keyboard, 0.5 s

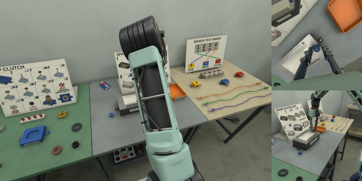R 113 553 603, -1 100 -1, 99 1 -14, 39. Base. Camera 649, 0 67 74, 100 0 0

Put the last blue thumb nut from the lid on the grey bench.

> x20
